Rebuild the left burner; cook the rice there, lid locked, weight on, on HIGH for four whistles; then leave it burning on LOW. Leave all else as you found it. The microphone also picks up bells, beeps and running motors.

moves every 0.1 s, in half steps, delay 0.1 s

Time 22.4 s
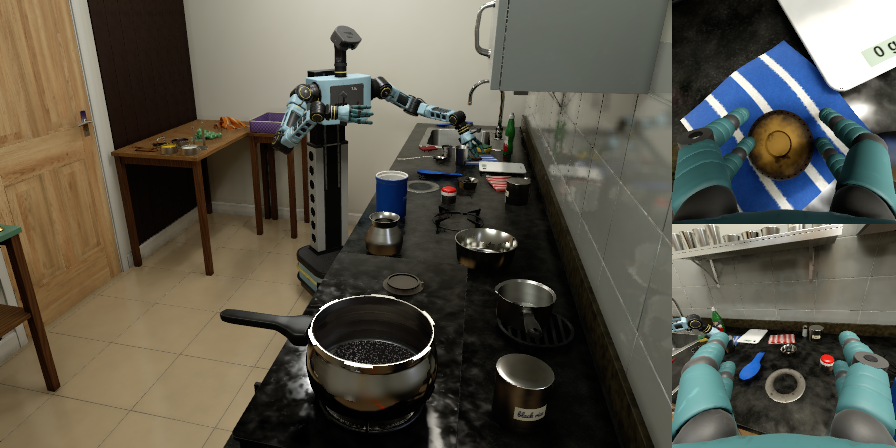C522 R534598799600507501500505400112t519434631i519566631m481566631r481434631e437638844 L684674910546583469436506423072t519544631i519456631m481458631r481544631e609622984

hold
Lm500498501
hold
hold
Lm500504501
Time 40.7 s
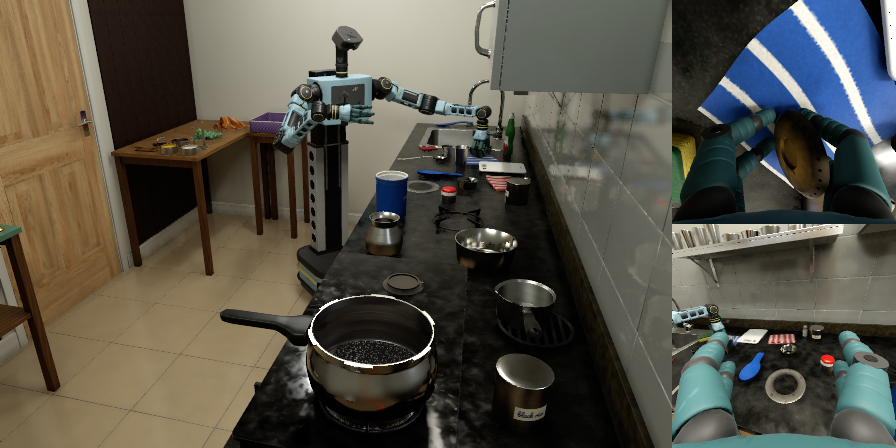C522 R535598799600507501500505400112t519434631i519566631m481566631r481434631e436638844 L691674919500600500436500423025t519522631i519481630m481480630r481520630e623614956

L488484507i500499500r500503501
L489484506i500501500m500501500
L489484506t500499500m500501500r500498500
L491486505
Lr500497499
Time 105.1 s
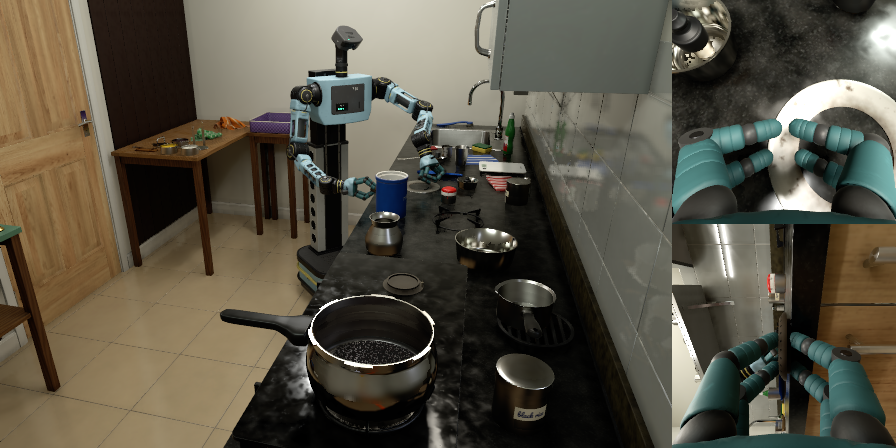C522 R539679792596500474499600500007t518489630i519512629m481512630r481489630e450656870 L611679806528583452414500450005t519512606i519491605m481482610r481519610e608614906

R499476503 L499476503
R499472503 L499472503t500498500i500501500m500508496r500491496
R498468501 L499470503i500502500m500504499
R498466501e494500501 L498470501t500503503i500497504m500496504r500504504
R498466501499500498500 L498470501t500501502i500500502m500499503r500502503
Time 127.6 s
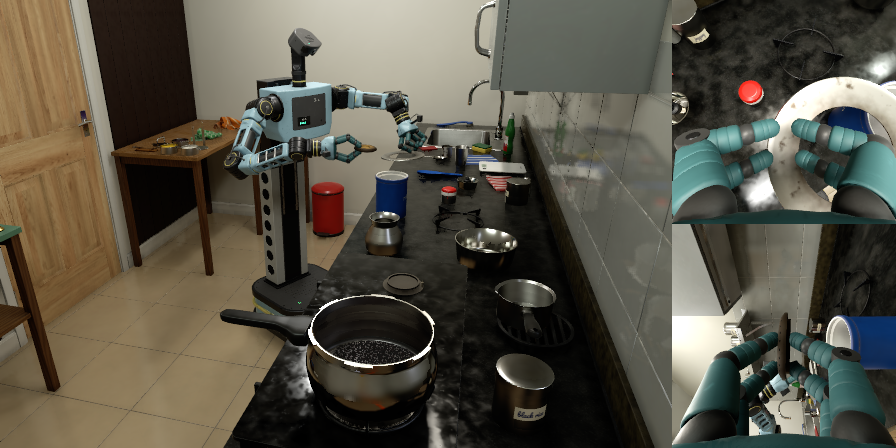C522 R518611705600500498500600499007t518489630i519512629m481511629r481489630e400636741 L581628755539583460429500430009t518514606i519489605m481482608r481519609e569595851

hold
B501497501
B500500500
B500499501
B501498501
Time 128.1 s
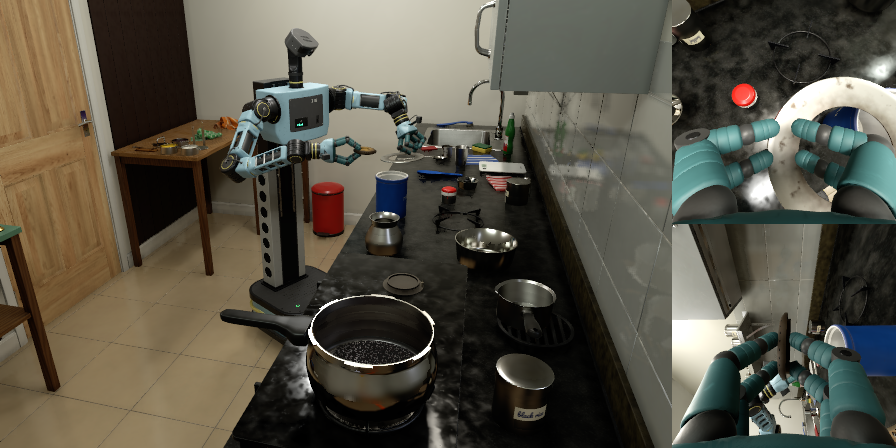C522 R517611700600500500500600500007t518489630i519512629m481511629r481489630e399636735 L579628751540583461430500429009t518514606i519489605m481482608r481519609e566595848

B501497501
B502496501
B502496501
B502496502
B502495502
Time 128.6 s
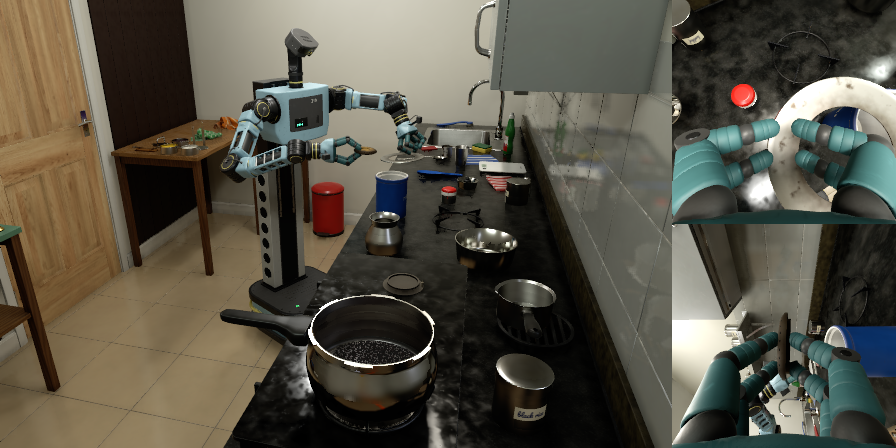C522 R518611698600500500500600500007t518489630i519512629m481511629r481489630e399636734 L579628749540583461430500429009t518514606i519489605m481482608r481519609e566595847

B502494502
B503494502
B503494503
B503493503
B503492503
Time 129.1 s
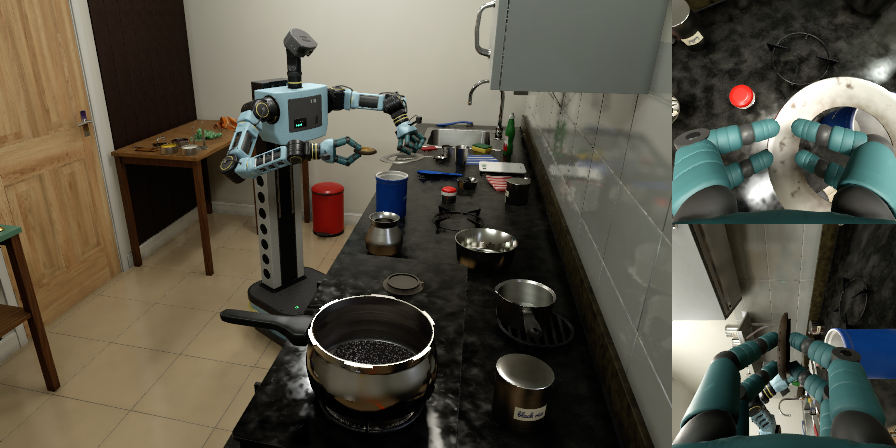C522 R517611696600500501500600500007t518489630i519512629m481511629r481489630e398636730 L579628748541583461431500428009t518514606i519489605m481482608r481519609e565595845

B504492503
B504492503
B504491503
B504491503
B504491504
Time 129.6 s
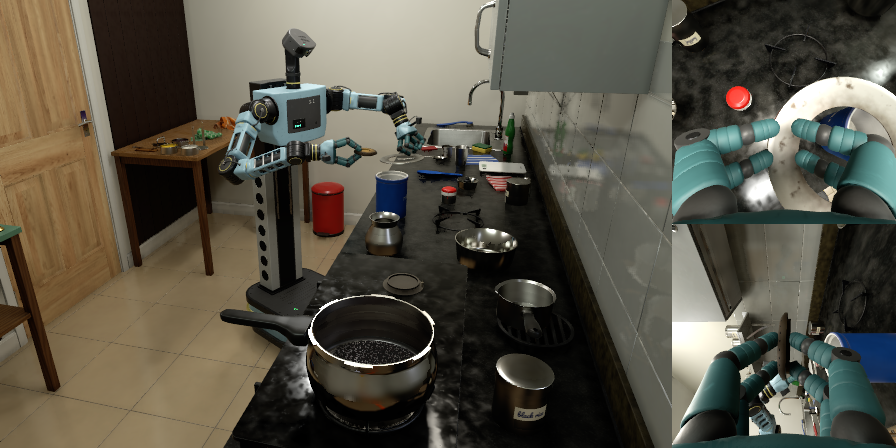C522 R517611693600500502500600500007t518489630i519512629m481511629r481489630e398636726 L578628745541583462431500427009t518514606i519489605m481482608r481519609e563595842

B504491504
B505490504
B505490503
B505489503
B504489504
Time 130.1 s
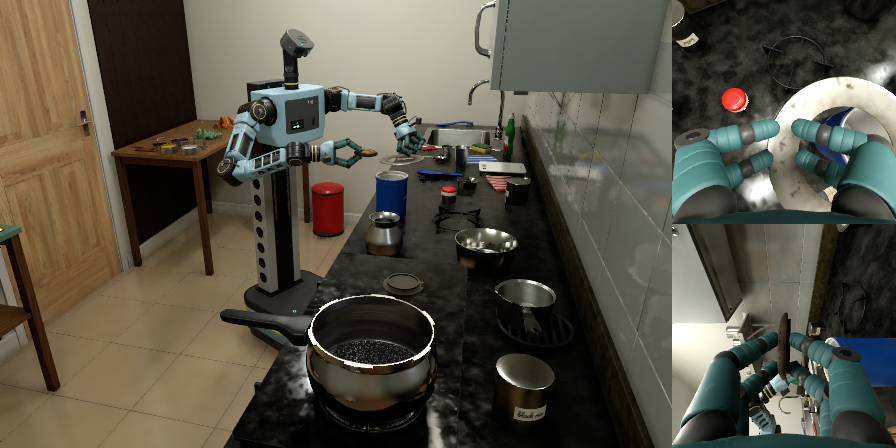C522 R517611689600500503500600500007t518489630i519512629m481511629r481489630e398636720 L577628742541583462432500426009t518514606i519489605m481482608r481519609e561595838

B505489504
B505490504
B505490504
B504490504
B505489504
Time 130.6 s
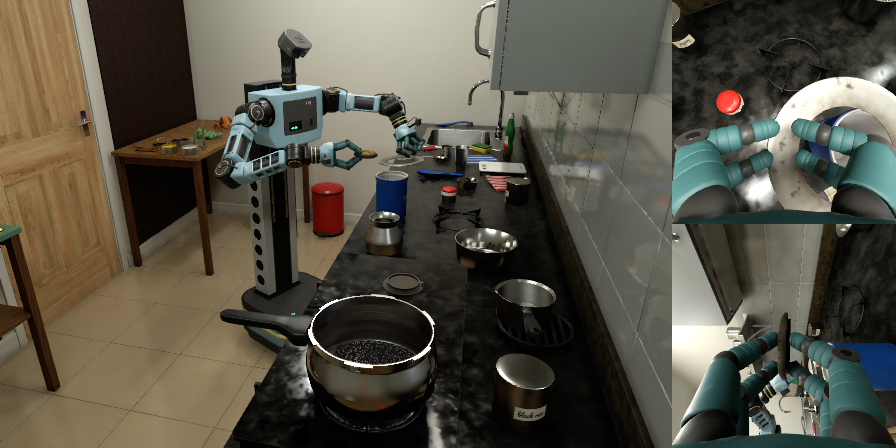C522 R517611684600500505500600500007t518489630i519512629m481511629r481489630e397636714 L577628738542583463433500425009t518514606i519489605m481482608r481519609e559595834

B505489504
B505489504
B504490504
B504490504
B504490504
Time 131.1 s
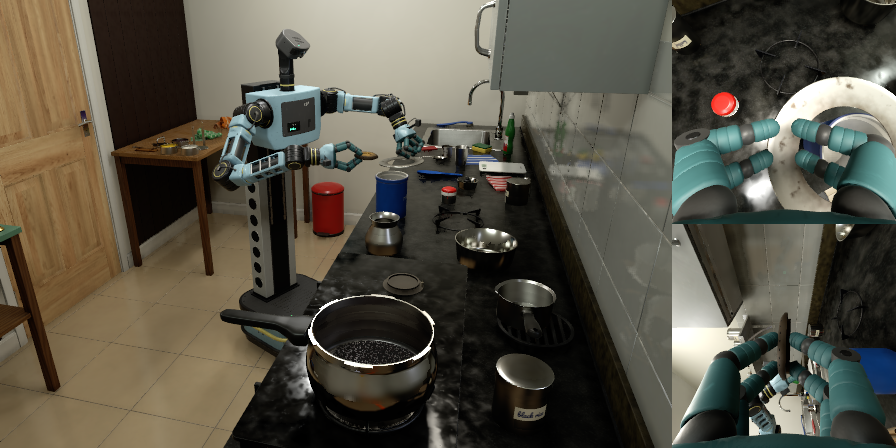C522 R517611679600500506500600500007t518489630i519512629m481511629r481489630e397636707 L576628734542583464435500424009t518514606i519489605m481482608r481519609e557595830

B505490503
Rt500521488m500468478r500535476 B505491503
B504491503
B504492504
B504492504
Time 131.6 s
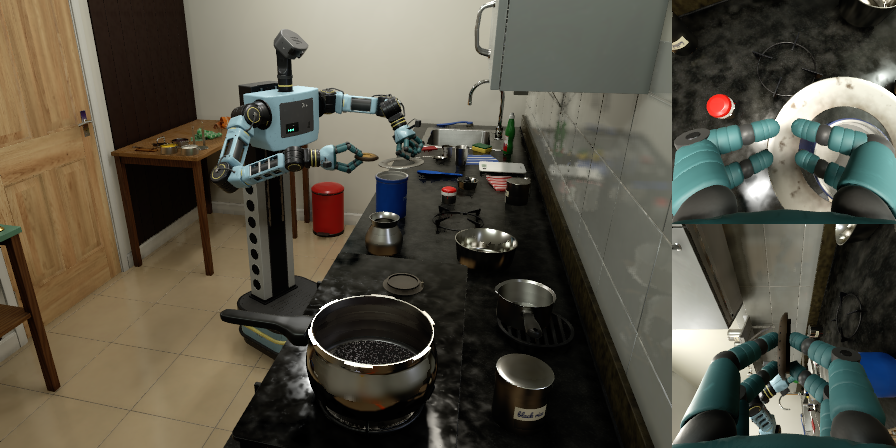C522 R517611675600500507500600500007t518489630i519512629m481511629r481489630e396636702 L575628731543583464435500424009t518514606i519489605m481482608r481519609e555595827

B503492503
B503492502
B503493502
B503494503
B503494503
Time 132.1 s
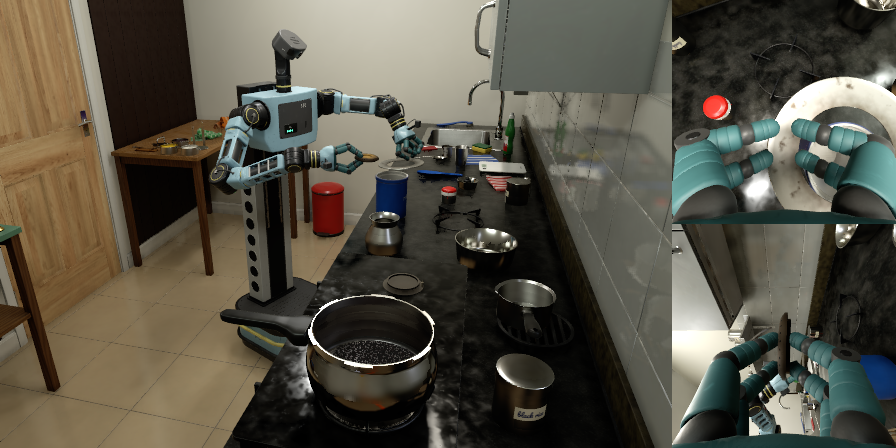C522 R517611672600500508500600500007t518489630i519512629m481511629r481489630e396636697 L575628728543583464436500423009t518514606i519489605m481482608r481519609e553595824

B503494502
B502495501
B502496501
B502496502
B501496502
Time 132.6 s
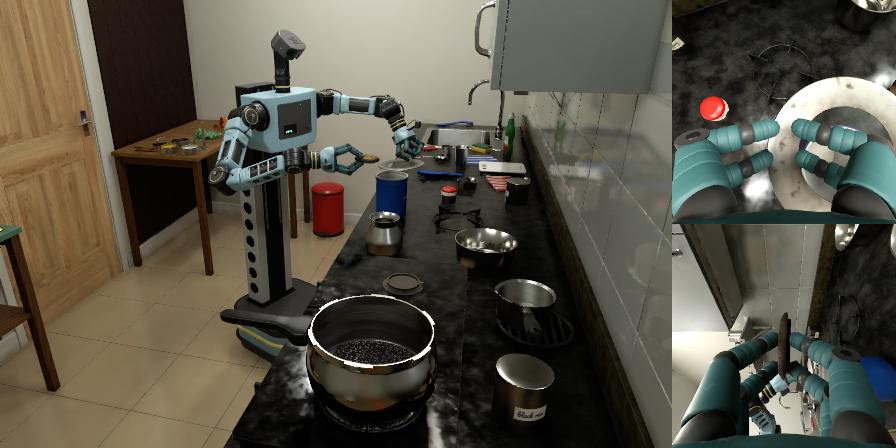C522 R518611670600500509500600500007t518489630i519512629m481511629r481489630e396636694 L574628726544583465437500423009t518514606i519489605m481482608r481519609e552595822

B501497501
hold
B501499500
hold
B501497502
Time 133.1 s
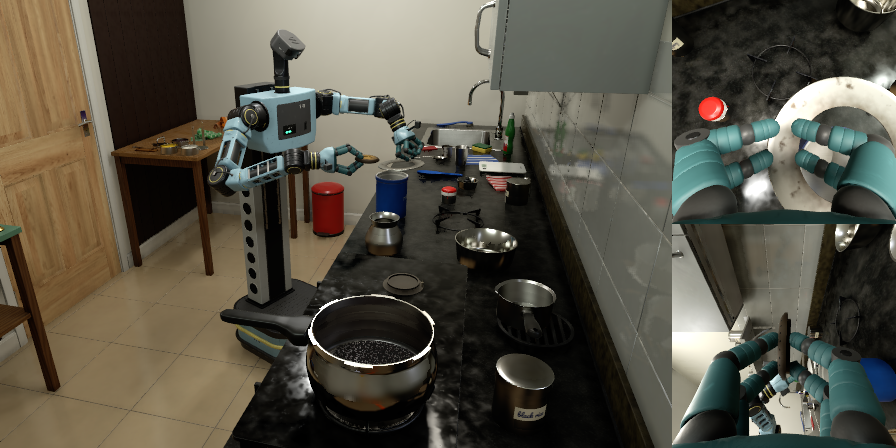C522 R518611669600500509500600500007t518489630i519512629m481511629r481489630e396636692 L574628725544583465437500422009t518514606i519489605m481482608r481519609e552595821

B504490504
B508482507
B509481507
B506488504
hold
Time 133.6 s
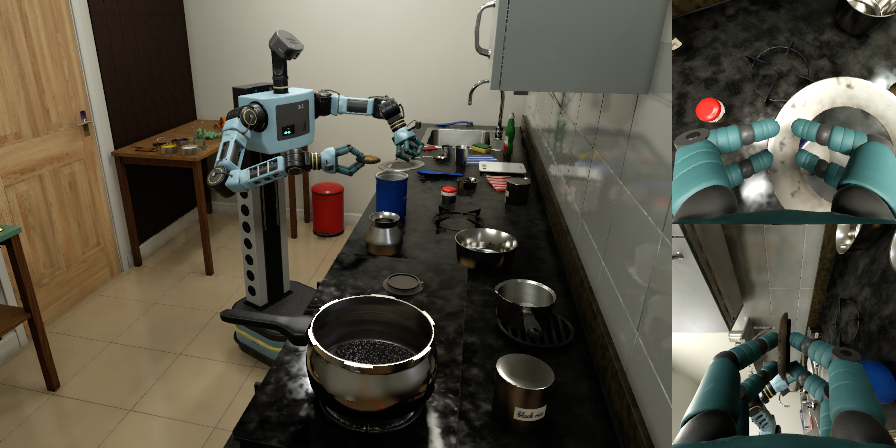C522 R518611666599500511500600499007t518489630i519512629m481511629r481489630e396636686 L574628723544583465438500421009t518514606i519489605m481482608r481519609e550595816

hold
B500500501
B500498501
B501497501
B502496501
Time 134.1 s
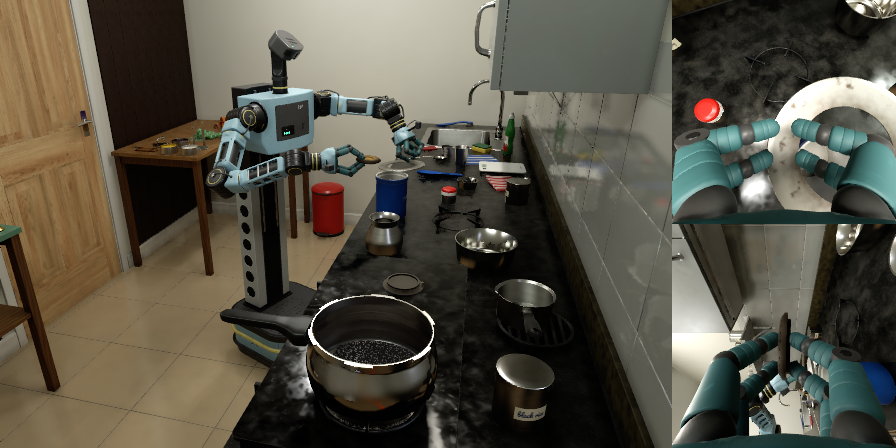C522 R518611664599500511500600499007t518489630i519512629m481511629r481489630e396636684 L574628722544583465439500421009t518514606i519489605m481482608r481519609e549595816

B502496502
B502496502
B502495502
B503494502
B503494502
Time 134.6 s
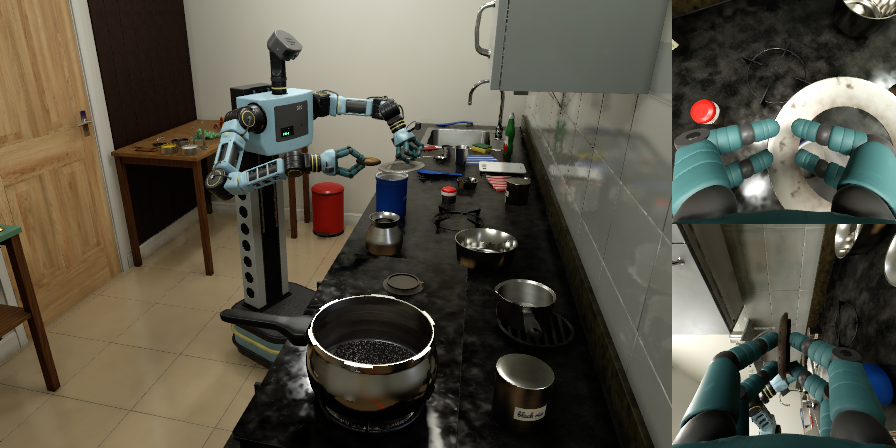C522 R518611662599500512500600500007t518489630i519512629m481511629r481489630e396636682 L573628719544583466439500421009t518514606i519489605m481482608r481519609e549595814

B503494502
B503493503
B503492503
B503492503
B504492503
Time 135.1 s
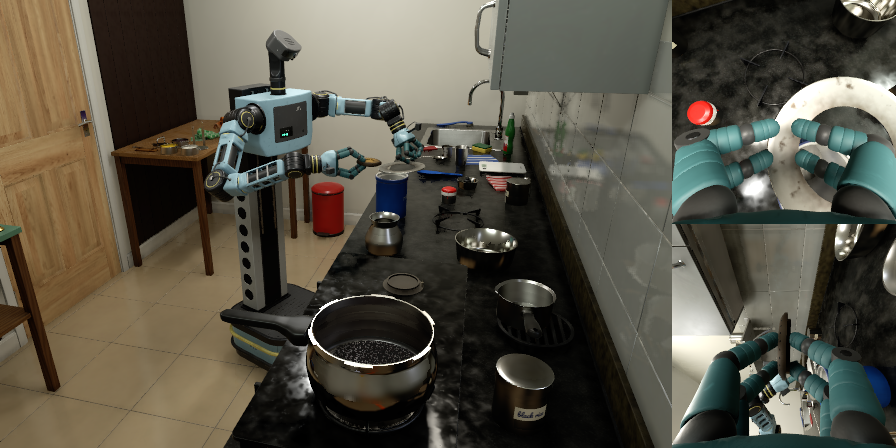C522 R519611659599500513500600500007t518489630i519512629m481511629r481489630e396636678 L573628717545583466440500420009t518514606i519489605m481482608r481519609e547595811

B504492503
B504491503
B504490503
B505490504
B505490504
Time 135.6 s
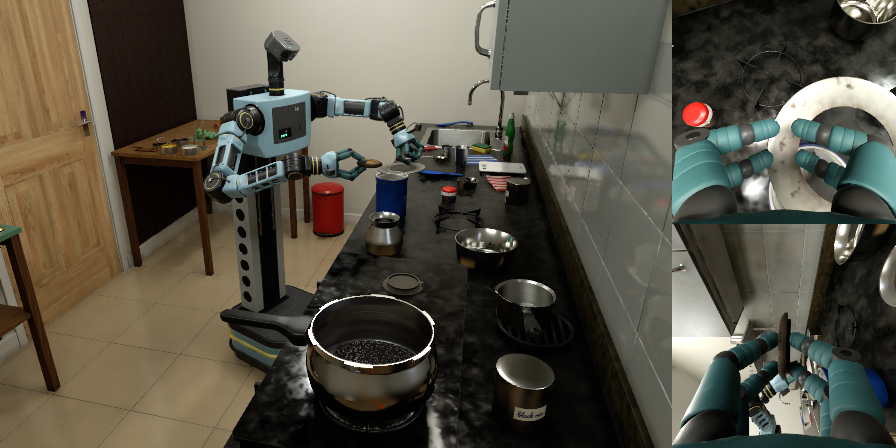C522 R519611655599500514500600500007t518489630i519512629m481511629r481489630e396636673 L573628714545583467441500420009t518514606i519489605m481482608r481519609e546595808

B504490504
B504490504
B505490504
B505490504
B505489504
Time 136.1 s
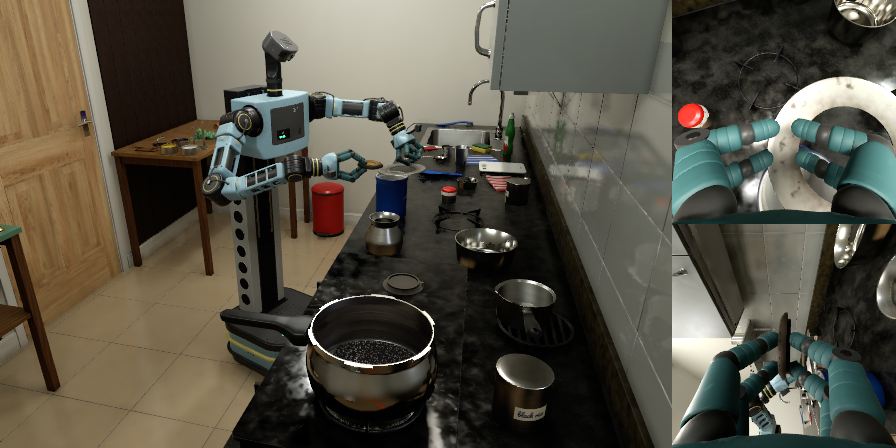C522 R519611651599500515500600500007t518489630i519512629m481511629r481489630e396636667 L572628711546583468442500419009t518514606i519489605m481482608r481519609e544595804

B505489504
B505489504
B504490504
B504490504
B505490504
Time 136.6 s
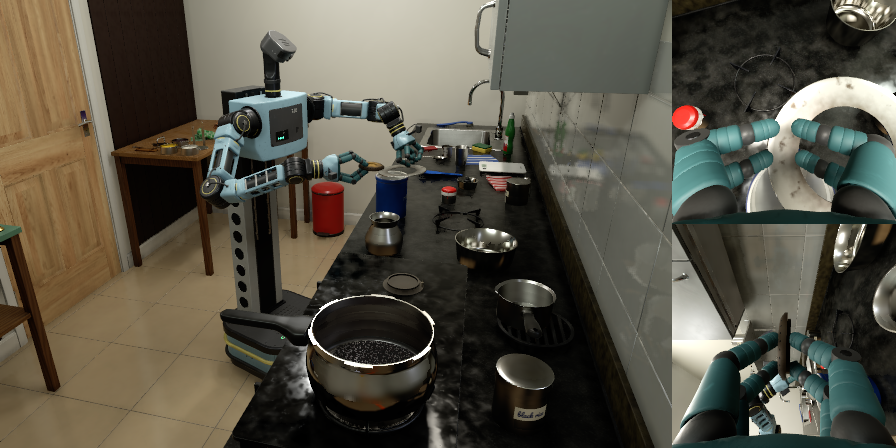C522 R520611646599500517500600500007t518489630i519512629m481511629r481489630e397636660 L572628706546583468443500418009t518514606i519489605m481482608r481519609e543595800

B505489504
B505490503
B504490503
B504491503
B504490504
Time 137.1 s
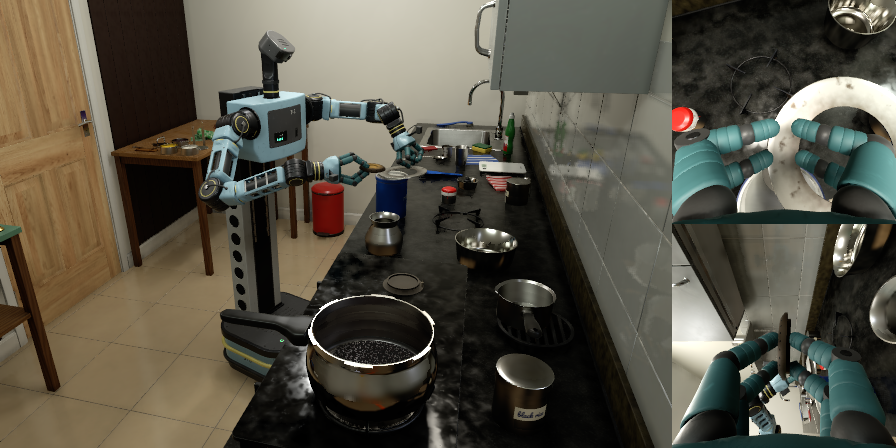C522 R520611641598500518500600500007t518489630i519512629m481511629r481489630e397636654 L572628702546583469444500417009t518514606i519489605m481482608r481519609e541595795

B504491504
B504491504
B504492503
B504492503
B504493503
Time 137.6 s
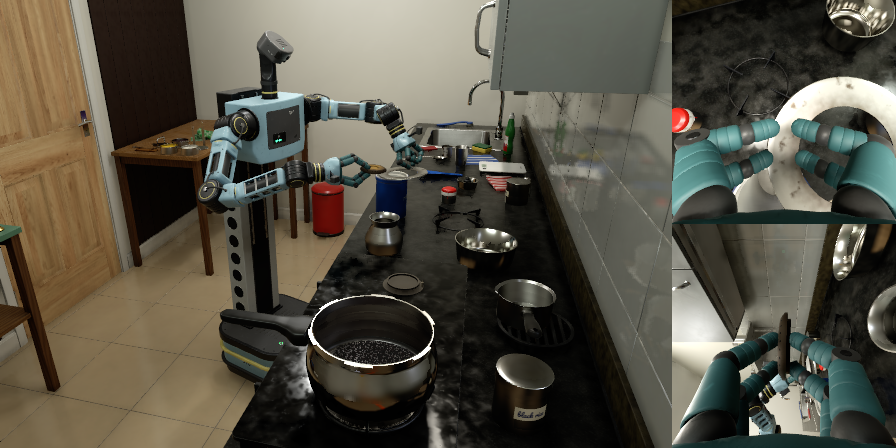C522 R521611638598500519500600500007t518489630i519512629m481511629r481489630e398636649 L572628699547583469445500416009t518514606i519489605m481482608r481519609e540595792

B503493503
B503493502
B502494502
B503494502
B502495502
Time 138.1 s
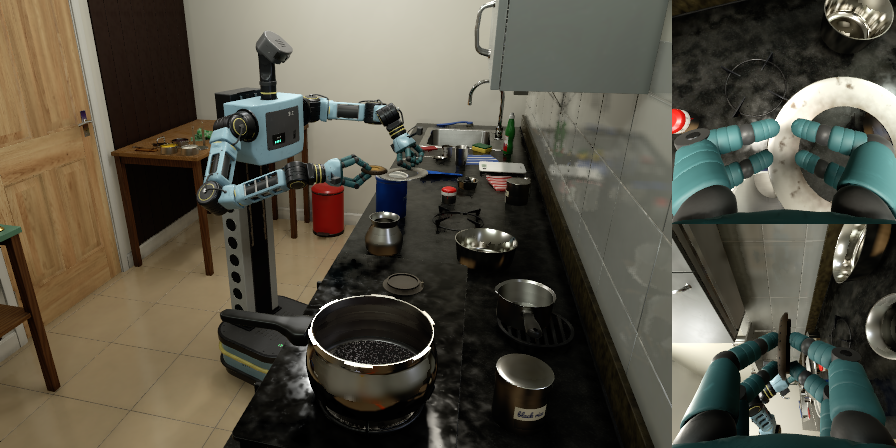C522 R521611635598500520500600500007t518489630i519512629m481511629r481489630e398636645 L571628697547583470446500416009t518514606i519489605m481482608r481519609e539595789

B502495502
B502496501
Rt500520489r500535475 B502497501
B501498501
B501498501
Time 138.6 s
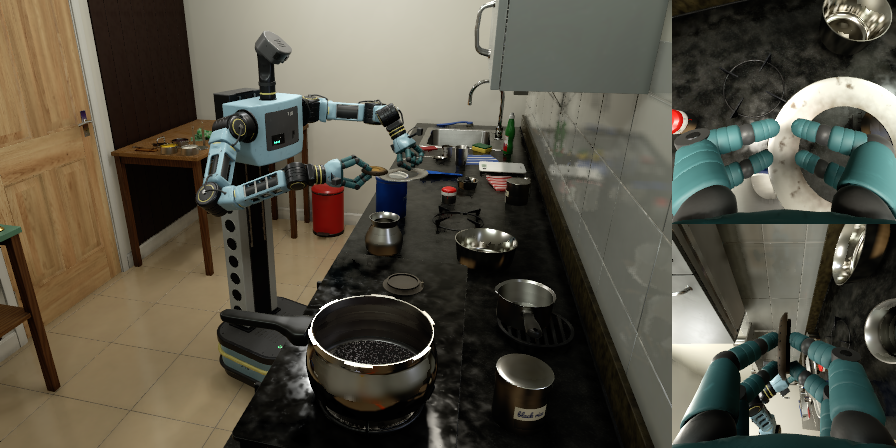C522 R522611633598500521500600500007t518489630i519512629m481511629r481489630e398636642 L571628695547583470446500416009t518514606i519489605m481482608r481519609e538595787

hold
hold
B500498501
B504491504
B508482507
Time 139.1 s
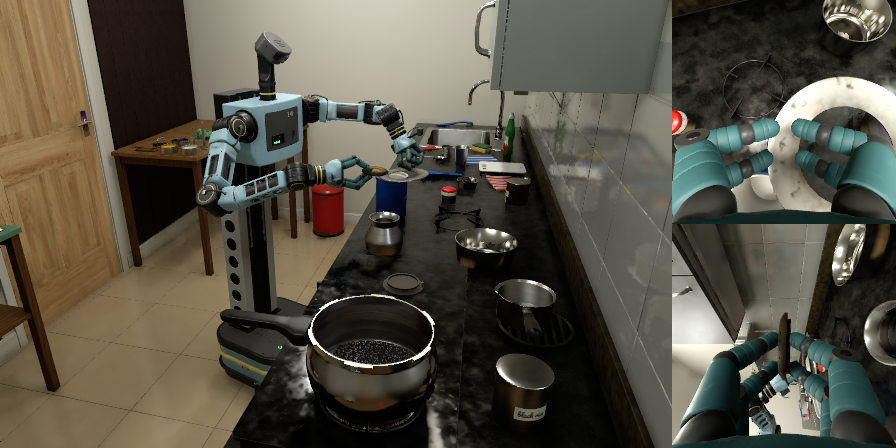C522 R522611632598500521500600500007t518489630i519512629m481511629r481489630e398636641 L572628695547583470447500416009t518514606i519489605m481482608r481519609e538595787

B509480507
hold
B502497501
hold
B500499501
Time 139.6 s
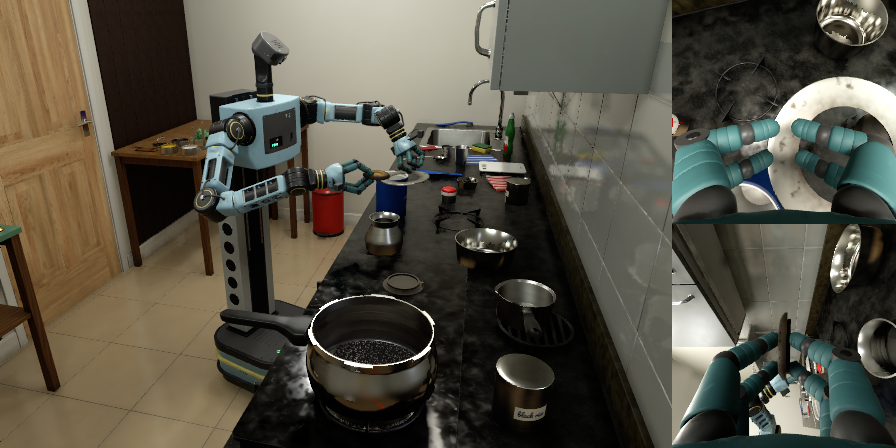C522 R522612625597500522500600500007t518489630i519512629m481511629r481489630e399636634 L571629688548583472448501415009t518514606i519489605m481482608r481519609e536595782

B500498501
B501497501
B502497501
B502496501
B502495501
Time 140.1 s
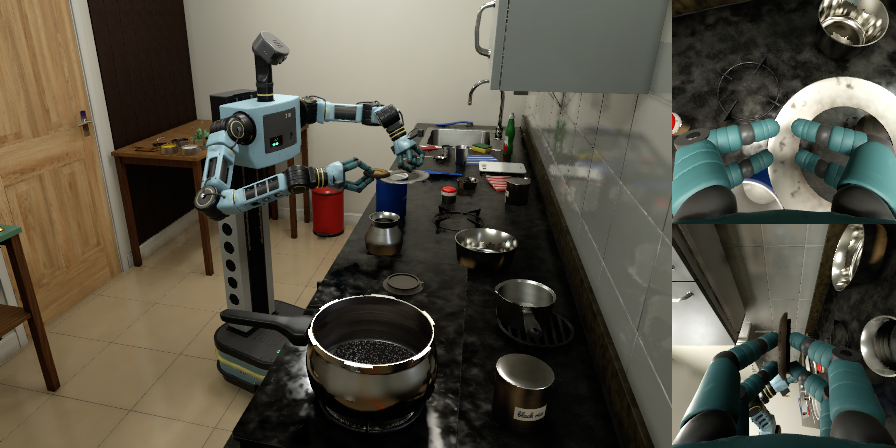C522 R523611626597500523500600500007t518489630i519512629m481511629r481489630e399636633 L571628689548583471448500414009t518514606i519489605m481482608r481519609e536595781

B502495502
B503495502
B503494502
B503493502
B503493503
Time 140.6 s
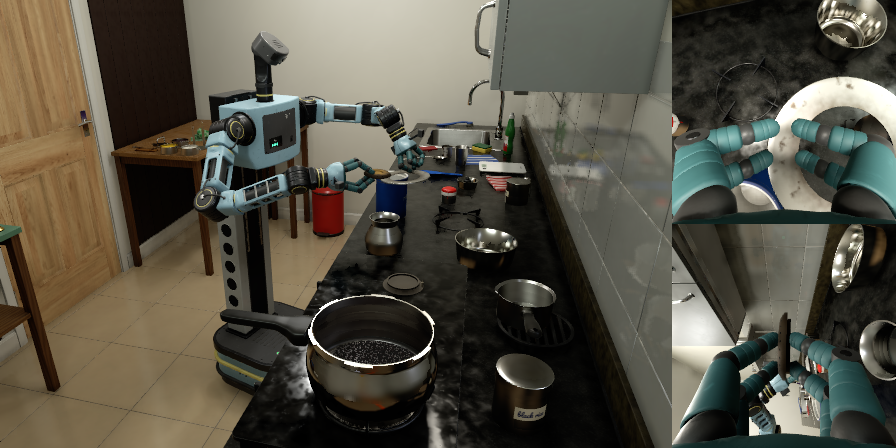C522 R523611624597500523500600500007t518489630i519512629m481511629r481489630e400636630 L571628688548583471449500414009t518514606i519489605m481482608r481519609e536595779

B503493503
B503492503
B504491503
B504491504
B504491504
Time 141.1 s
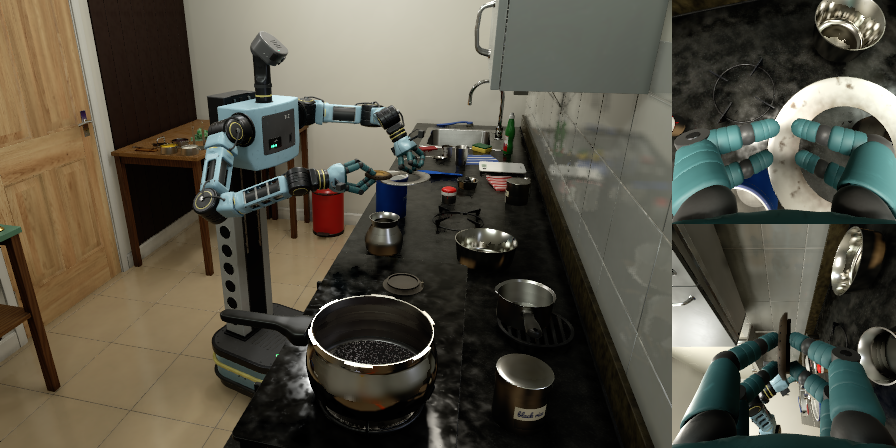C522 R524611621597500524500600500007t518489630i519512629m481511629r481489630e400636626 L571628686548583472450500414009t518514606i519489605m481482608r481519609e534595776

B504491503
B505491503
B505490504
B505490504
B504490504
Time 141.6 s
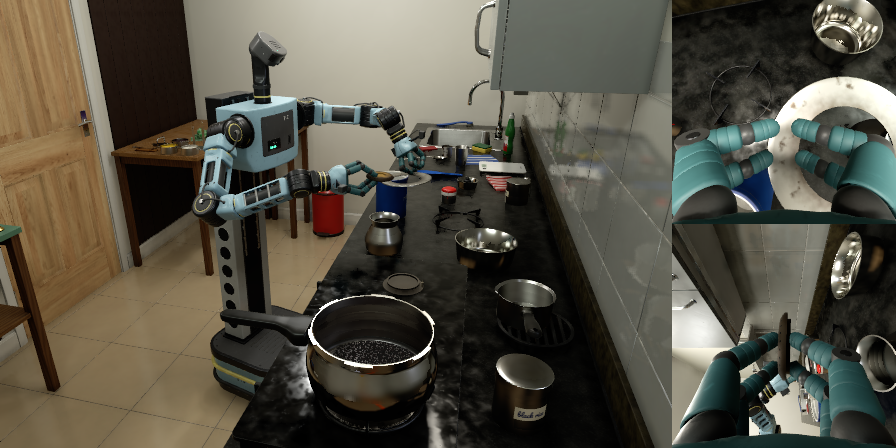C522 R525611617597500526500600500007t518489630i519512629m481511629r481489630e401636620 L571628682549583473451500413009t518514606i519489605m481482608r481519609e534595772

B504490504
B505489504
B505489504
B505489504
B505490504
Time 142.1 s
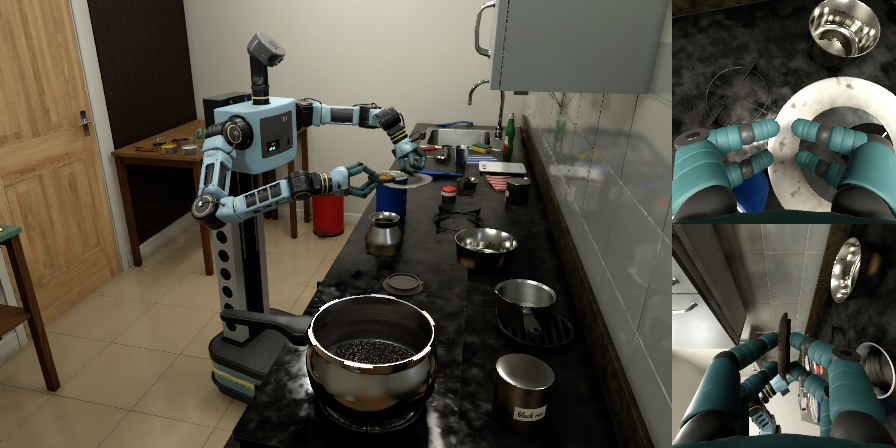C522 R526611613596500527500600500007t518489630i519512629m481511629r481489630e402636614 L571628678549583473452500412009t518514606i519489605m481482608r481519609e532595768

B505490504
B504490504
B504489504
B505489503
B505490503
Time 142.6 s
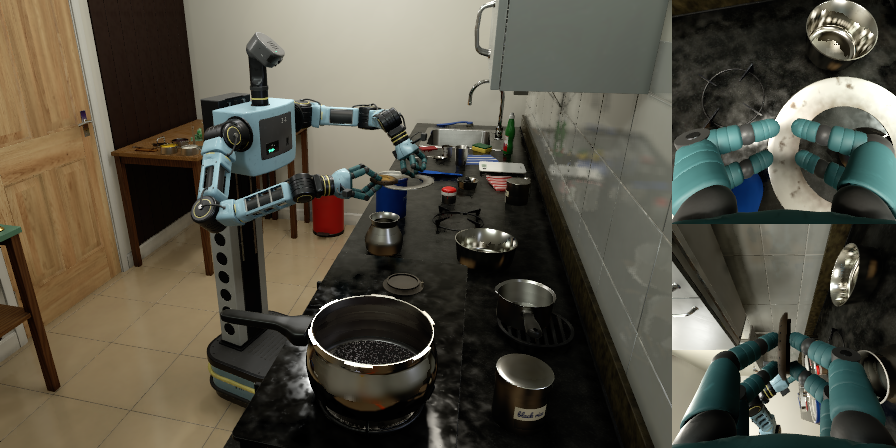C522 R527611608596500528500600500007t518489630i519512629m481511629r481489630e403636608 L572628675550583474453500412009t518514606i519489605m481482608r481519609e531595764

B505490504
B504490504
B504491504
B504491503
B504491503
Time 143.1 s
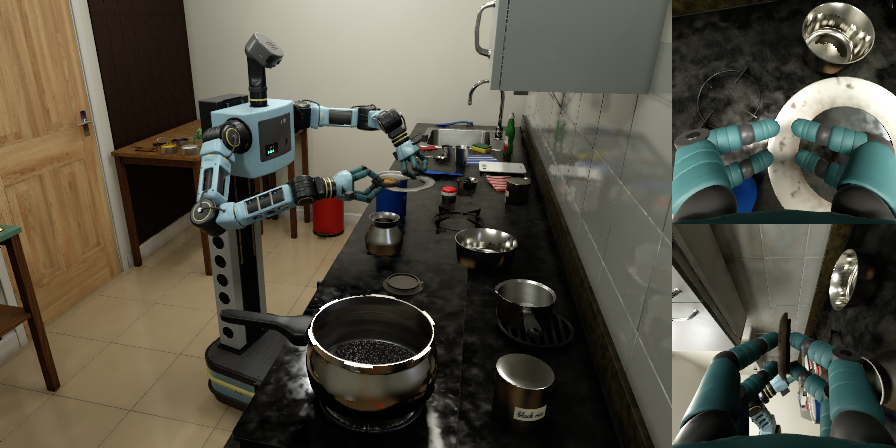C522 R528611604595500530500600500007t518489630i519512629m481511629r481489630e404636602 L572628671550583475454500411009t518514606i519489605m481482608r481519609e530595759

B504492503
B503493503
B503493503
B503492503
B503493503
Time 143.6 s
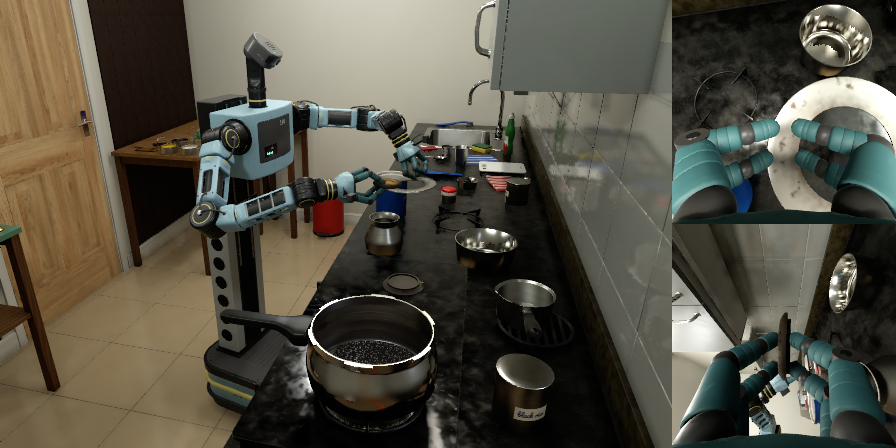C522 R529611601595500531500600500007t518489630i519512629m481511629r481489630e405636597 L572628668550583475455500411009t518514606i519489605m481482608r481519609e529595756

B503494502
B503495502
B503495502
B502495502
B501496501
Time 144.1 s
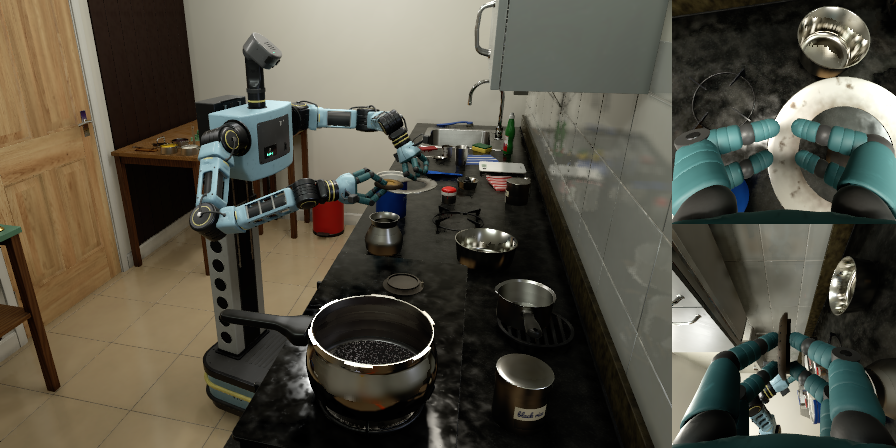C522 R530611598595500531500600500007t518489630i519512629m481511629r481489630e406636594 L572628666550583476456500410009t518514606i519489605m481482608r481519609e529595754

B501497501
B501497501
hold
B501498501
hold
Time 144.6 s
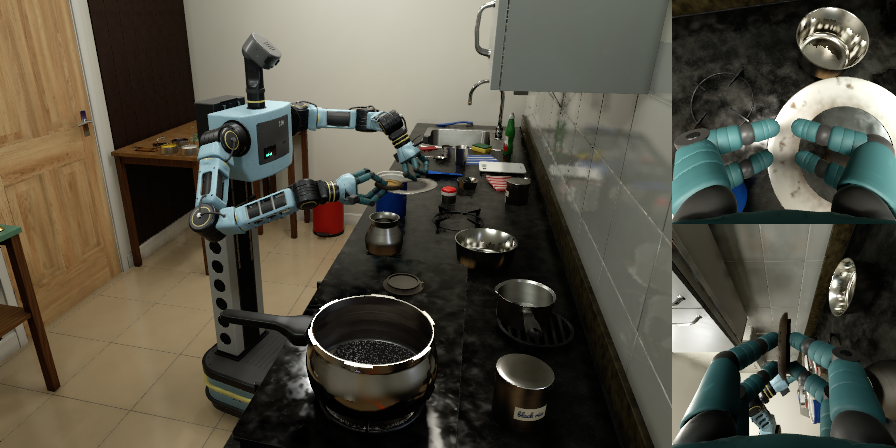C522 R530611597595500532500600500007t518489630i519512629m481511629r481489630e406636592 L572628665551583476457500410009t518514606i519489605m481482608r481519609e528595752

B501498501
B504492503
B507484506
B508482506
hold
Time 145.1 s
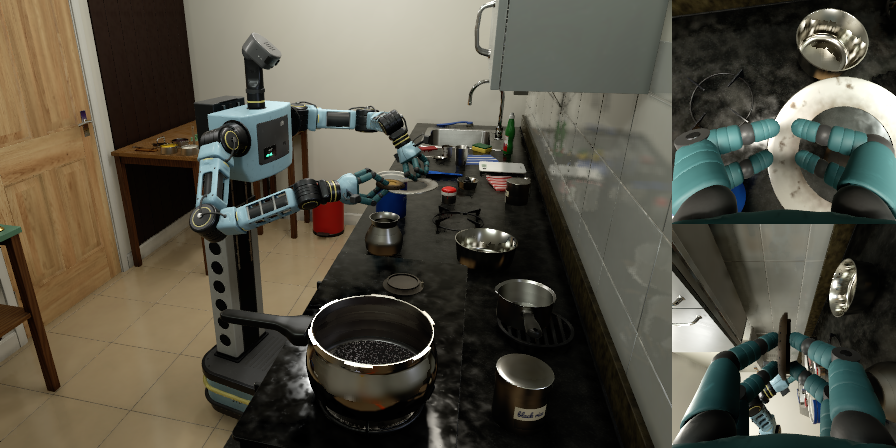C522 R531611596595500533500600499007t518489630i519512629m481511629r481489630e407636588 L572628664551583476457500410009t518514606i519489605m481482608r481519609e528595750

B502497501
B500500501
B500499501
B501498501
B501497501
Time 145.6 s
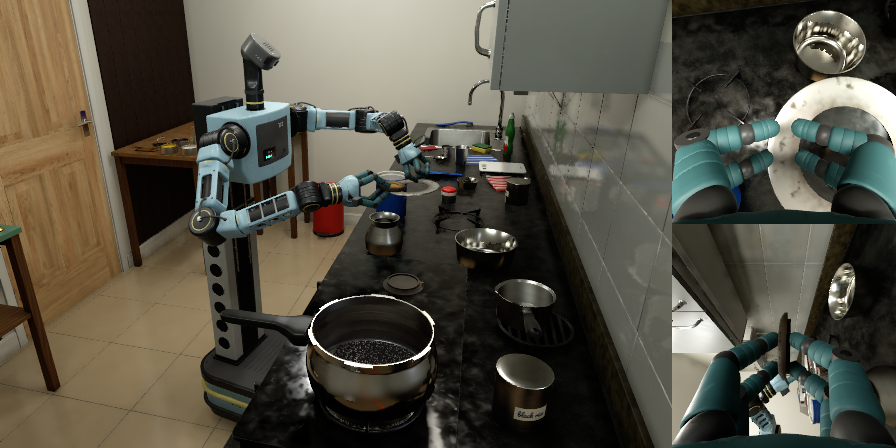C522 R531611592594500534500600499007t518489630i519512629m481511629r481489630e408636585 L573628661551583477458500409009t518514606i519489605m481482608r481519609e527595748

B502496501
B502496501
B502496502
B502495502
B502494502
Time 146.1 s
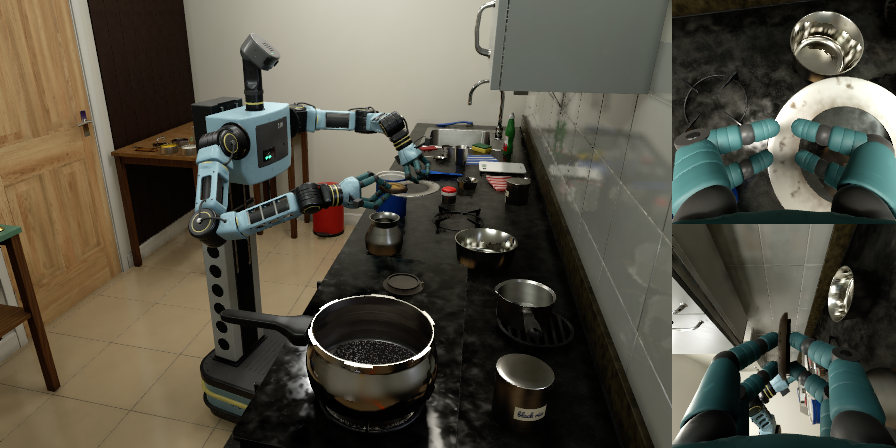C522 R532611590594500534500600500007t518489630i519512629m481511629r481489630e408636583 L573628659551583477458500409009t518514606i519489605m481482608r481519609e527595746

B503494502
B503494502
B504493503
B503492503
B503492503
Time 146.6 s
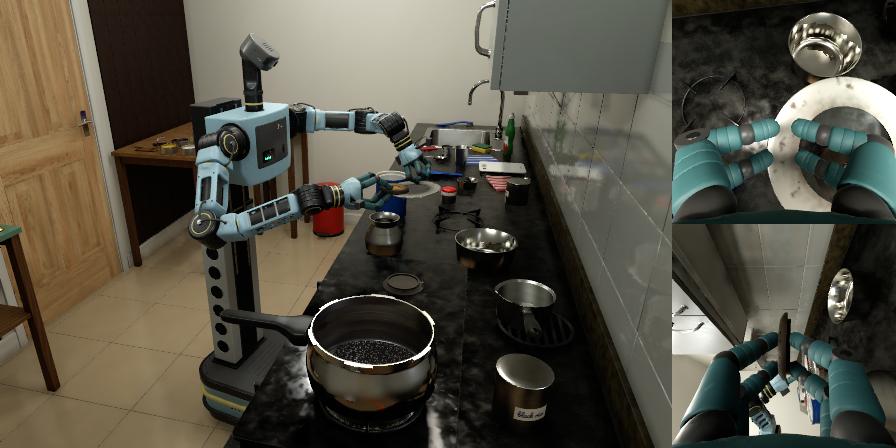C522 R532611588594500535500600500007t518489630i519512629m481511629r481489630e409636579 L573628657551583477459500409009t518514606i519489605m481482608r481519609e527595743

B504492503
B504491503
B504491503
B504491504
B505491504
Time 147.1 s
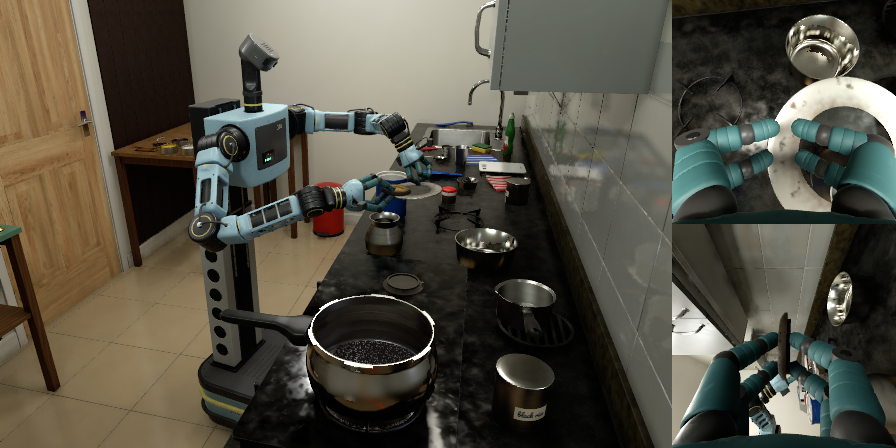C522 R534611584593500536500600500007t518489630i519512629m481511629r481489630e410636574 L573628654551583478460500408009t518514606i519489605m481482608r481519609e526595740

B505490504
B504490503
B504489504
B505489504
B505489504
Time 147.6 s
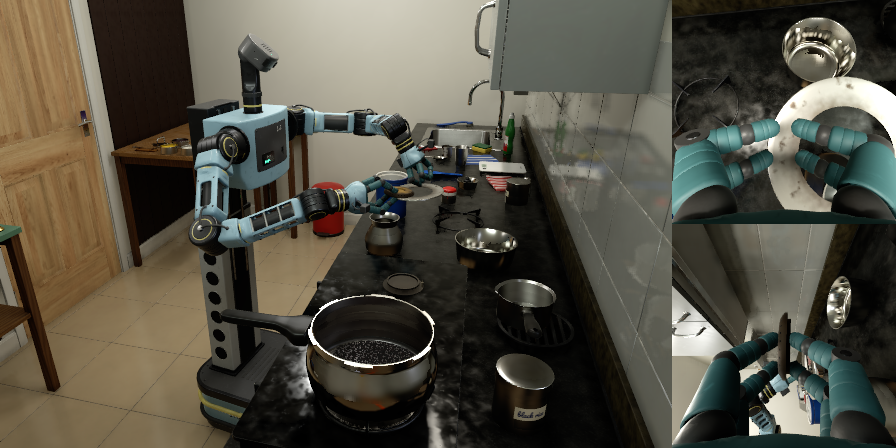C522 R535611581593500537500600500007t518489630i519512629m481511629r481489630e412636569 L574628651552583479461500408009t518514606i519489605m481482608r481519609e525595736

B505490504
B505490504
B505490504
B504489504
B504489504
